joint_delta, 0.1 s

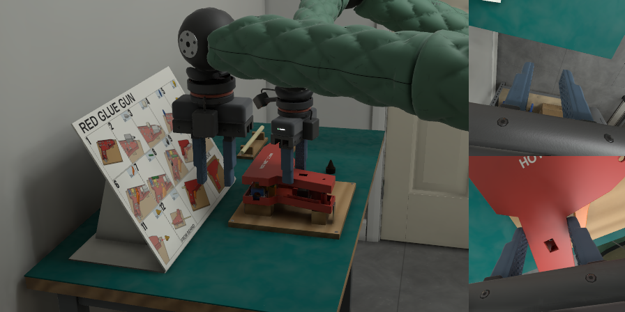R joints 115 15 -104 104 -69 78 -75, 658 138 102, 0 0 -100, -36 -93 0, 48. L joints 135 57 -126 98 -67 90 117, 757 429 212, 0 0 -100, -99 13 0, 32. Torso joints 446. Base. Camera 574 1326 594, 16 -92 -36, -99 -16 -3

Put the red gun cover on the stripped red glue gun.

R499499500501499499502489 B500500500
